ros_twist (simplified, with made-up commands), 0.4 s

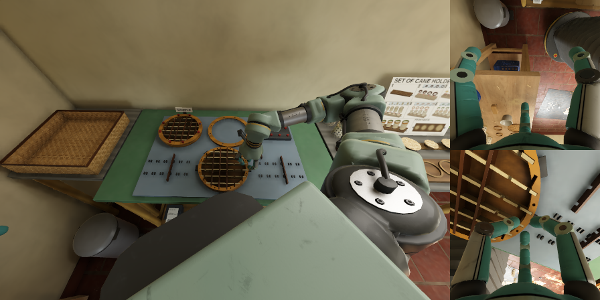R 351 -309 70, 5 1 -100, -53 -85 -4, 21, tips 0 -19 146, 16 9 147, -16 9 146. L 358 401 317, 0 0 -100, 0 -100 0, 142, tips 0 82 147, 71 -41 147, -71 -41 147. Base. Head -30 53. Camera 89 -38 645, 52 -31 -80, -51 -86 0

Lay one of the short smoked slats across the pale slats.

right_twist: {linear: {x: -0.145, y: -0.232, z: 0.000}, angular: {x: -0.01, y: 0.07, z: 0.00}}
right_gripper: {position: 0.022}
right_thumb: {thumb_x: 0.000, thumb_y: 0.000, thumb_z: 0.000}
right_index: {index_x: 0.000, index_y: 0.000, index_z: 0.000}
right_middle: {middle_x: 0.000, middle_y: 0.000, middle_z: 0.000}
left_twist: {linear: {x: 0.000, y: -0.001, z: 0.000}, angular: {x: 0.00, y: 0.00, z: 0.00}}
left_gripper: {position: 0.142}
left_thumb: {thumb_x: 0.000, thumb_y: 0.000, thumb_z: 0.000}
left_index: {index_x: 0.000, index_y: 0.000, index_z: 0.000}
left_middle: {middle_x: 0.000, middle_y: 0.000, middle_z: 0.000}
cmd_vel: {linear: {x: 0.000, y: 0.000}, angular: {z: 0.000}}
head: {pan: 0.00, tilt: 0.00}
